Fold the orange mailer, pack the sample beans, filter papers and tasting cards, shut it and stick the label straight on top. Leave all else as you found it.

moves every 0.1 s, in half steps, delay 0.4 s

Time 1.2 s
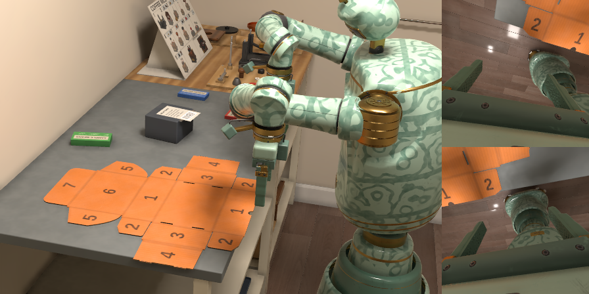C525 R545686697500600499518501598110e546639770 L530684595500600499518501598110e524658662

hold
R502500500 B500502500
B500509499
L502500498 B500518498
B499527498
B499534497
B499540496
R500498500 L500498500 B499547496
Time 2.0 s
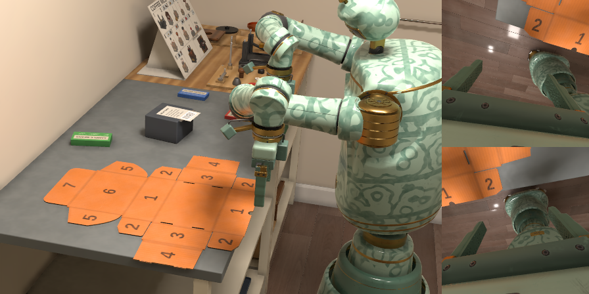C525 R545686695500600499519501598110e546639767 L530684592500600499519501598110e523658658

B499551496
B499554495
B499556495
B499556495
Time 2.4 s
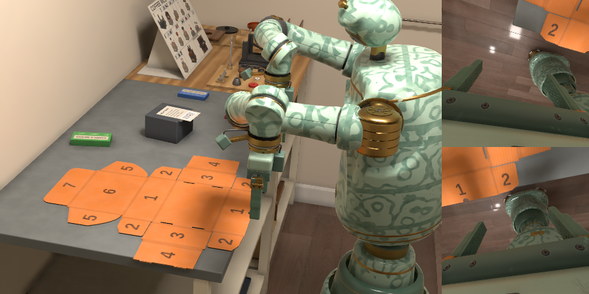C525 R542686676500600499520501598110e544639751 L525684574500600499520501598110e520658643

B499554495
B499551495
B499547496
B499540496
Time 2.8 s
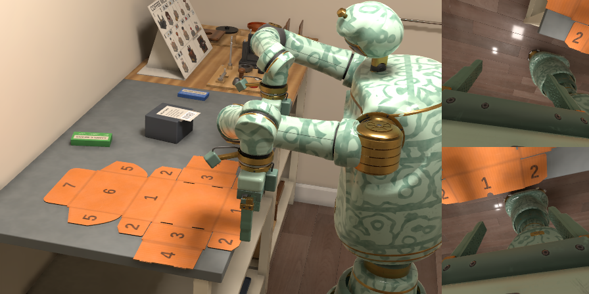C525 R538686657500600499521501598110e541639729 L520684555500600499521501598110e515658622

B499533497
B499526498
B500518499
B500509499
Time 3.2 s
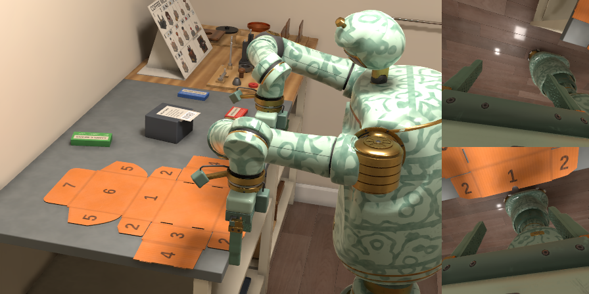C525 R534686638500600500522500598110e538639711 L515684536500600500522500597110e511658603

hold
hold
hold
hold
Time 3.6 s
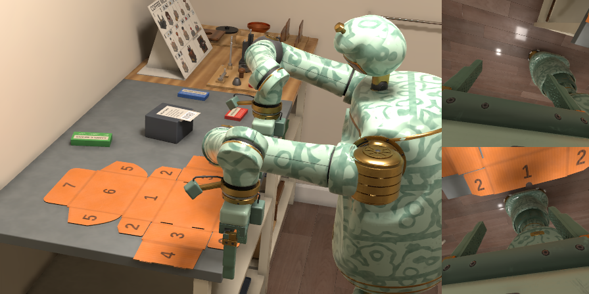C525 R532686630500600500523500597110e536639703 L513684529500600500523500597110e509658596

hold
hold
hold
hold
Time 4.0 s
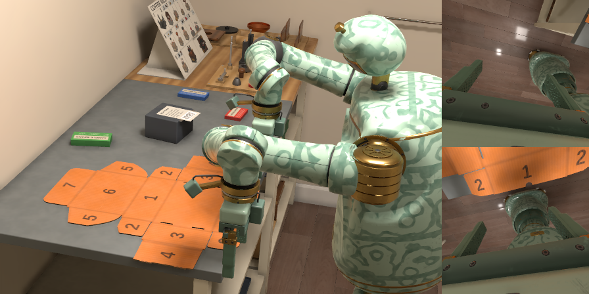C525 R533686631500600499523501597110e537639703 L513684529500600499523501597110e509658596

L503496496498500500500
L503492493494498497500
L504488489493496495500
L505486485489496492500
L506480481485494491500
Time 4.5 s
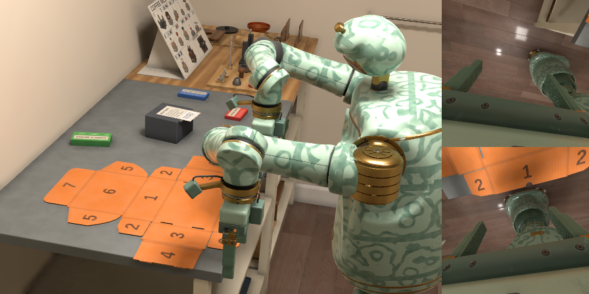C525 R533686631500600499523501597110e537639703 L513684529500600499523501597110e509658596

L508474477484492489500
L509468475480490486500
L509464473476490485500
L509458473471490482500
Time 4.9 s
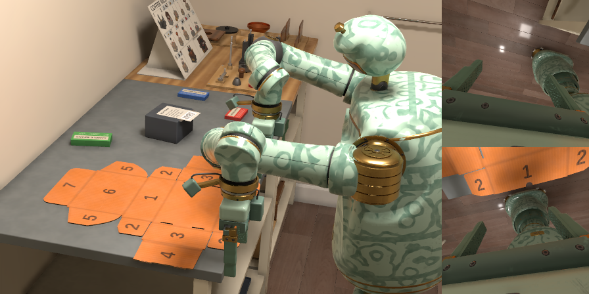C525 R533686631500600499523501597110e537639703 L514681527504600493520506598110e509660595

L509450475467488480500
L508444477463486479500e498538477
L506438481459484478500e499542473
L503434486456484475500e501544474
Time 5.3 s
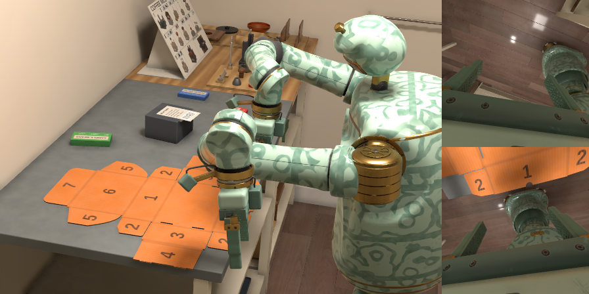C525 R533686631500600499523501597110e537639703 L515674521515596478515520597110e508665592

L499428496452484475500e503544474
L495422507444482473500e506548471
L486420520438482472500
L478420532434484471500
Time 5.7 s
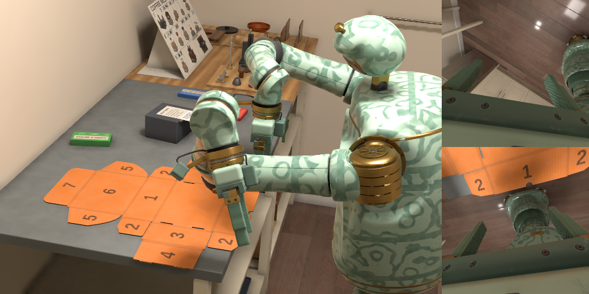C525 R533686631500600499523501597110e537639703 L517662517533583455510544589110e508673587

L470424549430484471500
L463432568424486471500
L453442587416488468500e522560457
L446458604411490467500e526560450
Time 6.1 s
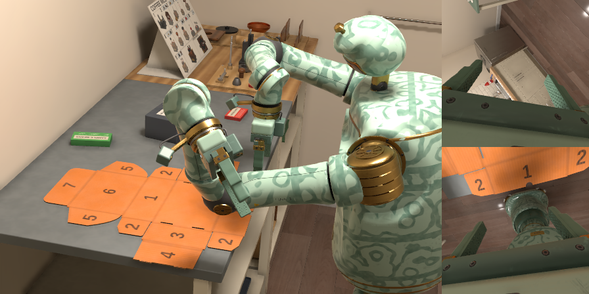C525 R533686631500600499523501597110e537639703 L514646519554550433512575565110e510683581

L444472624403490463500e531558445
L448484645394484458500
L453494672381470451500
L458510681381458451500
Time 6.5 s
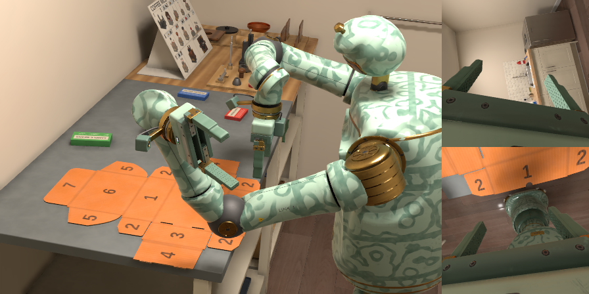C525 R533686631500600499523501597110e537639703 L505633535566494425527595516110e514694573

L455526673390450455500
L452536650405448462500
L443542630417450466500
L435550616425456466500e514470425
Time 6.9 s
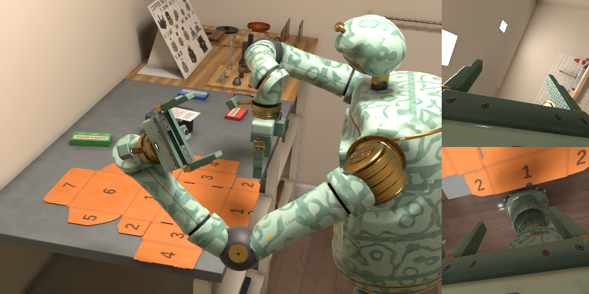C525 R533686631500600499523501597110e537639703 L494630568561427469557568454110e521703557

L430554603434464463500e508462436
L426556592443472457500e502458447
L421562585449476448500e498458459
L422574577452478442500e496458467
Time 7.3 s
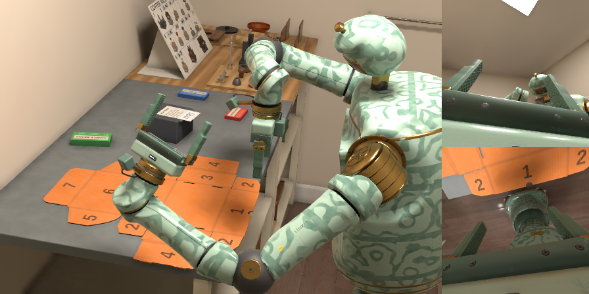C525 R533686631500600499523501597110e537639703 L481640601532418547588508454110e525700540

L423588565453480434500e497456471
L426604549456480429500e497456473
L431614534460480421500e496458477
L439614521467480414500e495460483
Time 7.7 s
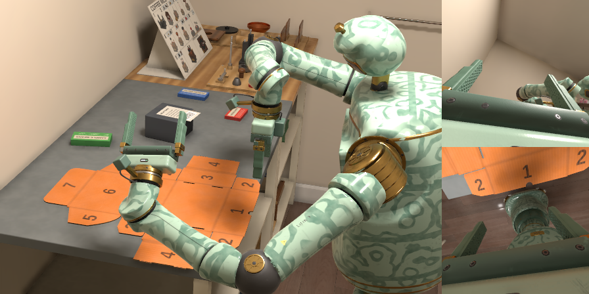C525 R533686631500600499523501597110e537639703 L467652617499434575590467472110e525692532

L455592514482482411500e491466492
L474558520497488410500e487472502
L492522533510494414500e484478511
L505492548521500419500
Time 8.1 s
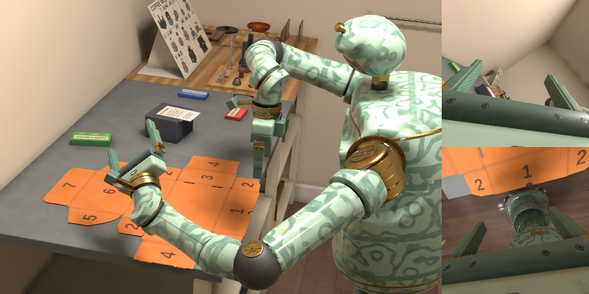C525 R533686631500600499523501597110e537639703 L451675626462470587561421500110e524684528

L518478558525506421500
L529472562520510426500e476484530
L539478562508514434500e478486532
L547496556490520447500e478484532
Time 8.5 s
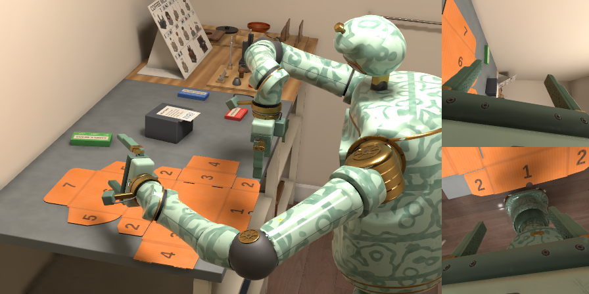C525 R533686631500600499523500597110e537639703 L446686632446500584502400501110e521679530

L548518539470524464500e480478531
L539538518459526482500e483478525
L531548498450526497500e486478522
L522554480446528506500e486480520
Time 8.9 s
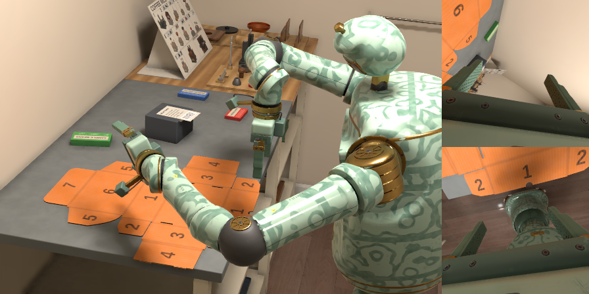C525 R533686631500600499523500597110e537639703 L453681645457516589451413493110e516676537

L516550466445530512500e488478518
L514546458447530512500e491478517
L511542451449530513500e491480517
L510536449451532511500e491480517
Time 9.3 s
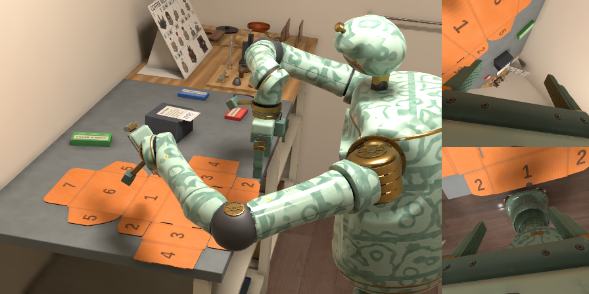C525 R533686631500600499523500597110e537639703 L461690647477548585444422529110e512671541

L506528444453532510500e491480517
L504518444458530508500e493480515
L504514444460530507500e493482513
L502508445462530507500e493482515
